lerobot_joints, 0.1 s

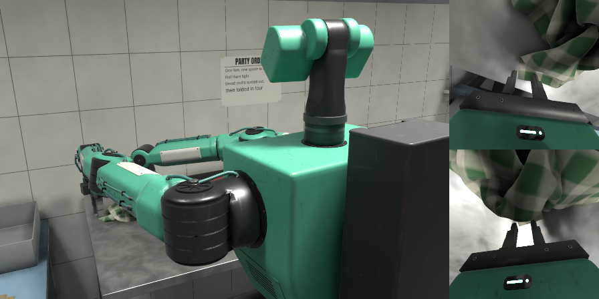R joints 88 -15 -102 35 99 -82 17, 705 136 14, -1 -1 -100, 53 -85 0, 29. L joints 87 9 -104 15 104 -83 -76, 838 278 14, 0 -1 -100, -99 -14 0, 31. Torso joints 590. Base. Camera -440 480 567, 84 -47 -27, -49 -87 -3
{"right_j1.pos": 88.2, "right_j2.pos": -14.8, "right_j3.pos": -102.5, "right_j4.pos": 35.1, "right_j5.pos": 99.0, "right_j6.pos": -82.2, "right_j7.pos": 17.3, "right_grip.pos": 26, "left_j1.pos": 86.7, "left_j2.pos": 9.1, "left_j3.pos": -104.0, "left_j4.pos": 14.9, "left_j5.pos": 103.6, "left_j6.pos": -82.8, "left_j7.pos": -76.4, "left_grip.pos": 29, "t1.pos": 589.7, "forward.pos": 0.0, "left.pos": 0.0, "turn_left.pos": 0.0}

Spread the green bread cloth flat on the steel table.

{"right_j1.pos": 88.1, "right_j2.pos": -14.9, "right_j3.pos": -102.5, "right_j4.pos": 34.9, "right_j5.pos": 99.0, "right_j6.pos": -82.2, "right_j7.pos": 17.2, "right_grip.pos": 26, "left_j1.pos": 86.5, "left_j2.pos": 8.7, "left_j3.pos": -104.0, "left_j4.pos": 14.2, "left_j5.pos": 103.7, "left_j6.pos": -82.8, "left_j7.pos": -76.8, "left_grip.pos": 29, "t1.pos": 589.4, "forward.pos": -0.1, "left.pos": 0.2, "turn_left.pos": 0.0}
